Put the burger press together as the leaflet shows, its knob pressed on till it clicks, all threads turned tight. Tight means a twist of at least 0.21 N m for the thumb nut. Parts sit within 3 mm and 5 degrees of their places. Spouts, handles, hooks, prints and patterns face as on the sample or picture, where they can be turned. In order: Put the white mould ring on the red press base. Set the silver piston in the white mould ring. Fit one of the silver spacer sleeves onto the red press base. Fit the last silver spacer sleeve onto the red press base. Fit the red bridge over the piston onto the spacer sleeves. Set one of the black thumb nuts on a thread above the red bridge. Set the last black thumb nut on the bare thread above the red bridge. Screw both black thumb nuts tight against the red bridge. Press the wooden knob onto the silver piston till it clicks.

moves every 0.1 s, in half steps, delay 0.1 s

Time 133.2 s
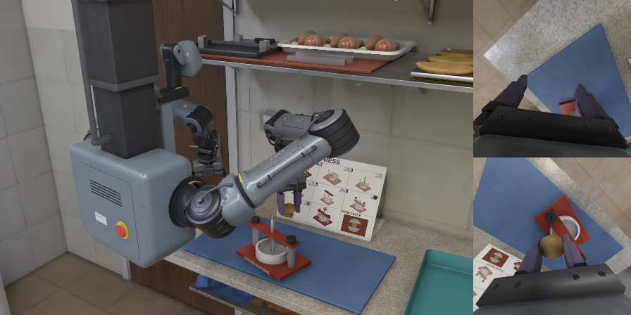C522 R531685595500600500404500473042e552596526 L469699648500600500598500518094e403596663

R447478535500492500500
R468496522500494500500
R485502510
R496500503
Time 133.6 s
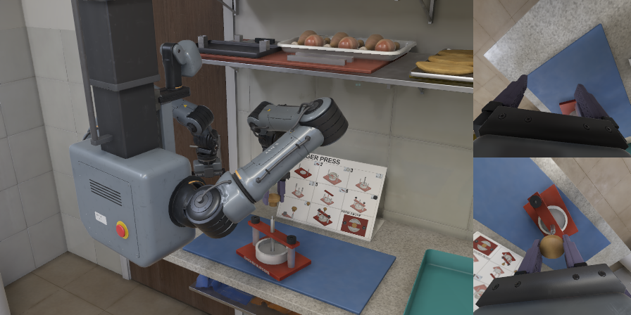C522 R523682601500600500405500469042e549594533 L469699648500600500598500518094e403596663

hold
hold
R500512500
R501526498
R501538498
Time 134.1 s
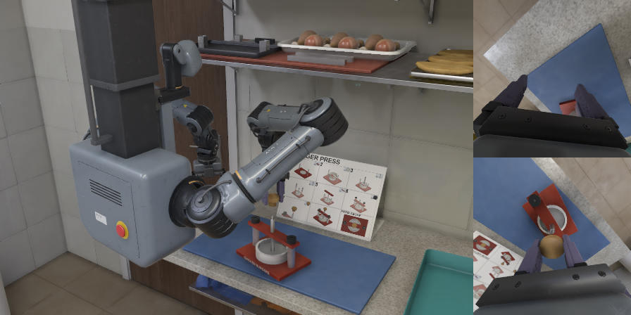C522 R523684601500600500405500469042e549596534 L469699648500600500598500518094e403596663

R500544500
R498536499
R498526499e502508505
R500520500e500504504
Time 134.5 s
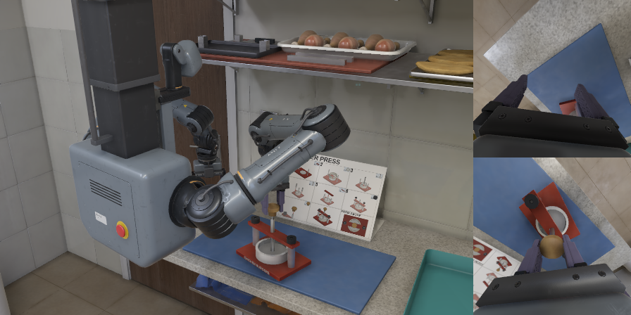C522 R523692600500600500405500469042e551599536 L469699648500600500598500518094e403596663

R500518500
R500516500
R500518500
R500524500
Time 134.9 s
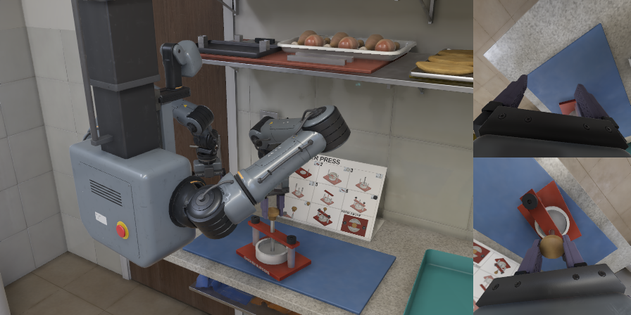C522 R523695600500600500405500469042e551600537 L469698648500600500598500518094e403596663

R500528500
R500530500
R499528497
R499522497
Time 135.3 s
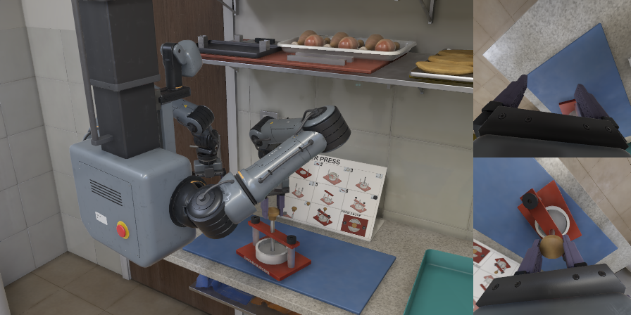C522 R523695601500600500405500469042e551600537 L469699648500600500598500518094e403596663

R499512497
R499502497
R501494498
R500488500
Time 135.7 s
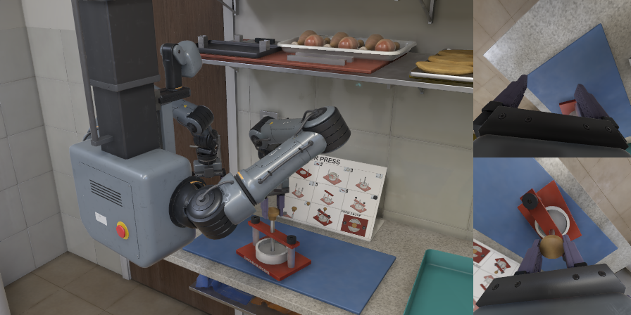C522 R523695600500600500405500469042e551600536 L469699648500600500598500518094e403596663

R499484502
R499488502
hold
hold
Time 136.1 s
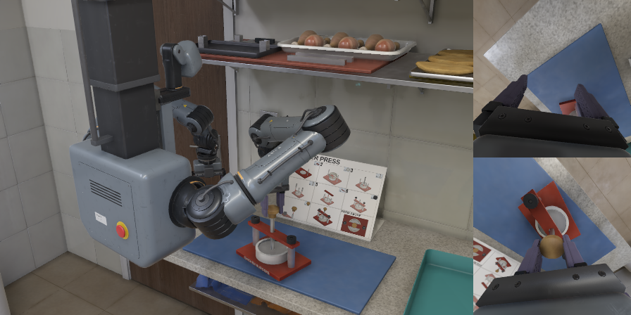C522 R523693600500600500405500469042e551599536 L469698648500600500598500518094e403596663

hold
R501504498
R501510498500498500519
R500510500
R499502502500500500500
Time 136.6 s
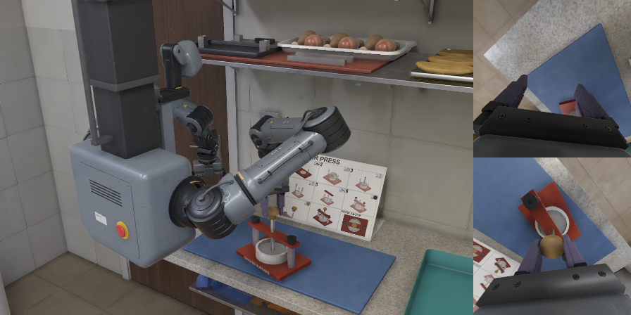C522 R523694600500600500405500468042e551600536 L469699648500600500598500518094e403596663

R500478500
R504456500e490474485
R515446501e487470482
R533450506500500500533e491476482
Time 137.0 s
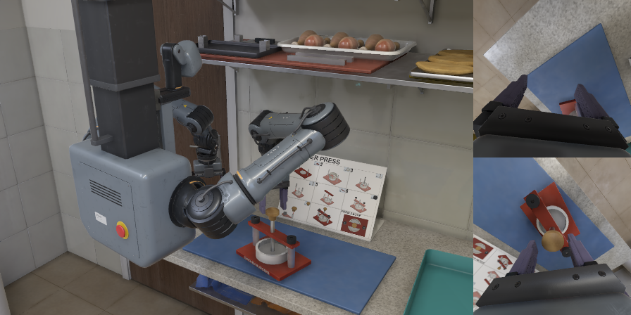C522 R524686600500600500405500469061e550596534 L469699648500600500598500518094e403596663

R563466513e500490484
R593486517e503502490
R603504519e506510501
R603518519e508516511
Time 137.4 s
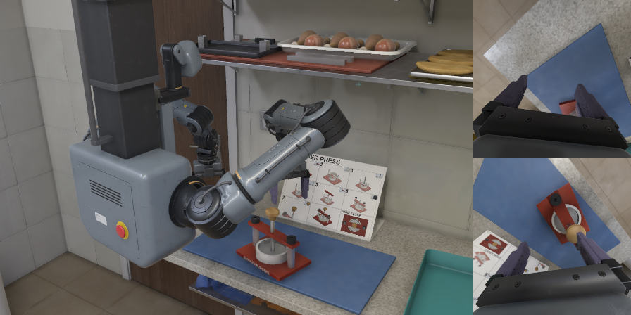C522 R542682604500600500405500469094e550596532 L469699648500600500598500518094e403596663

R594536518e509524516
R580546515e509528521
R552544509
R524534506
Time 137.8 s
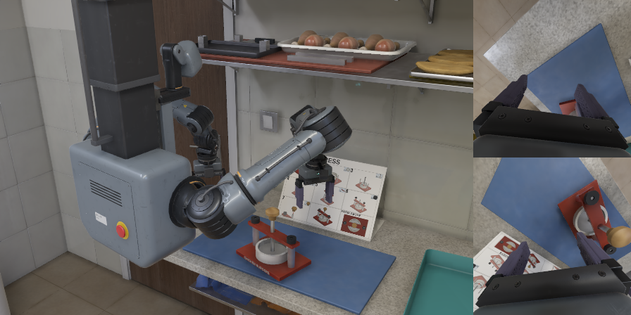C522 R559691607500600500405499469094e552601535 L469698648500600500598500518094e403596663

R507520504
R500508500
hold
hold
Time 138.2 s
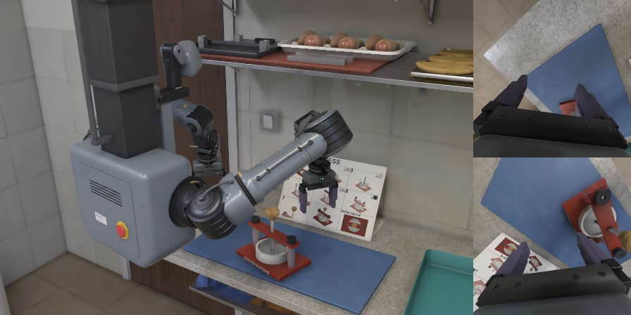C522 R560693607500600500405500469094e553602536 L469699648500600500598500518094e403596663

hold
hold
hold
hold
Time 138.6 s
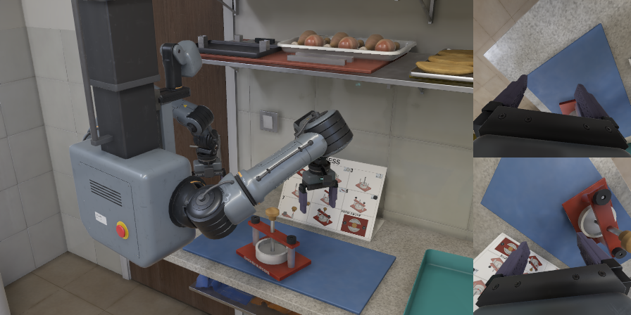C522 R560693607500600500405500469094e553602536 L469699648500600500598500518094e403596663

hold
hold
hold
hold
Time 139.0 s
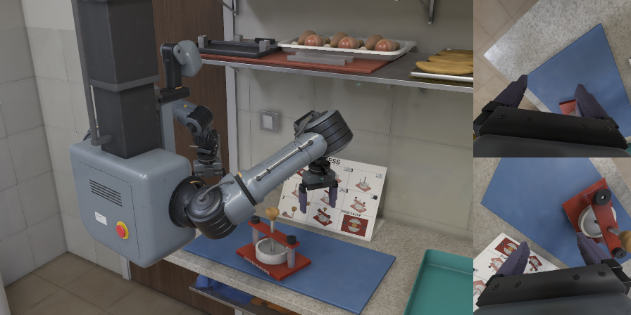C522 R560693607500600500405500469094e553602536 L469699648500600500598500518094e403596663

done
